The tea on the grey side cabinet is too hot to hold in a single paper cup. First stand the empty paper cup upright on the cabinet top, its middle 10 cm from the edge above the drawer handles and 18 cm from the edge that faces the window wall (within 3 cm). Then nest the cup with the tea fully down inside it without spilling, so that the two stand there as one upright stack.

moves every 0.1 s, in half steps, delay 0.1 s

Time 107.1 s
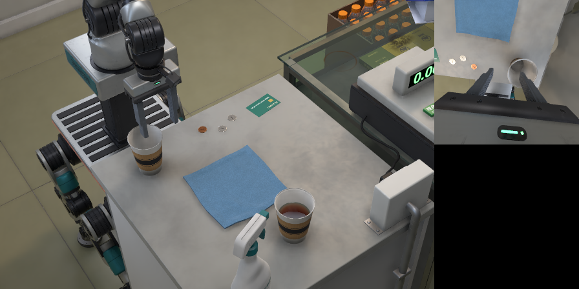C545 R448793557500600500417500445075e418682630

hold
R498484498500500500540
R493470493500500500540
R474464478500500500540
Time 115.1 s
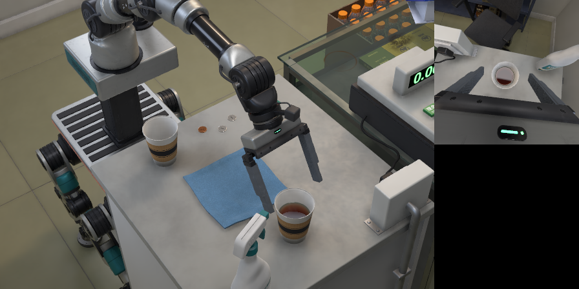C545 R526786492529587461420500440128e454719591

hold
hold
R500518500
R500536500
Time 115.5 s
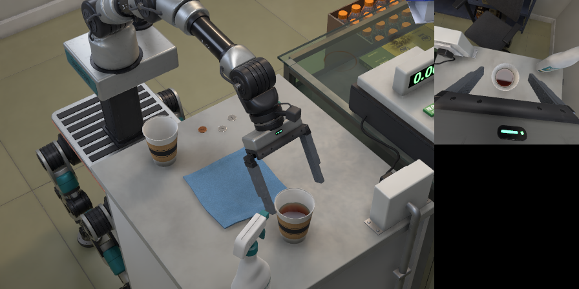C545 R527786491530587460420500440128e454720591

R502550500
R502550500
R502534500
R500518500
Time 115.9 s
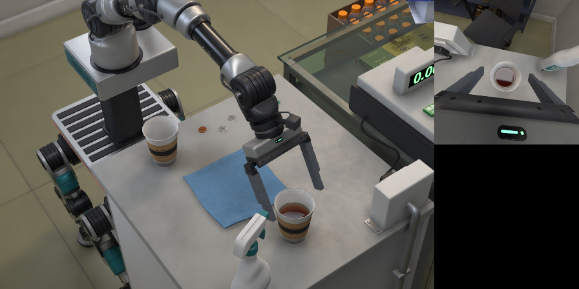C545 R527793491530587460420500440128e454721590

hold
hold
hold
R500500500500500500460
R500500500500500500460
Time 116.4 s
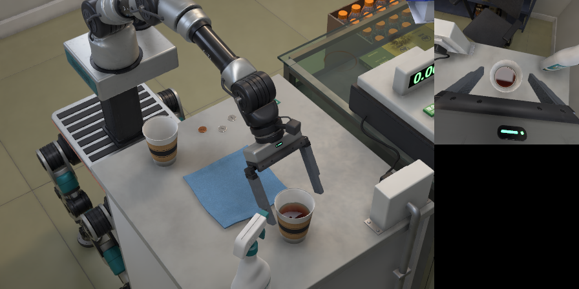C545 R527795491530587460420500440128e454721590

R500500500500500500460
R500500500500500500473
hold
hold
